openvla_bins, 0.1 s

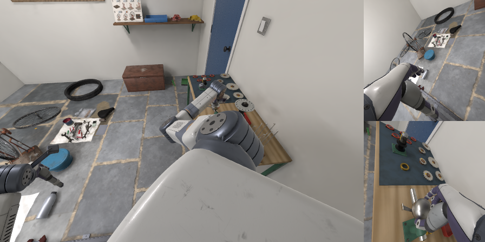R 235 -111 847, 0 66 75, 57 -62 54, 34, tips 16 14 124, 15 81 125, 6 44 65, -10 41 58, -22 41 53. L -526 227 491, 0 66 75, 88 36 -32, 96, tips 15 12 123, 21 -106 124, 4 -106 125, -13 -107 122, -28 -104 102. Base. Head -61 49. Camera 662, 0 -66 -75

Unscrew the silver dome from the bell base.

128 128 128 128 126 126 49 128 128 128 128 128 128 128 129 127 128 129 127 128 128 127 128 128 128 128 128 128 255 128 128 128 128 128 128 128 128 128 128 128 128 128 128 128 128 128 128 128 128
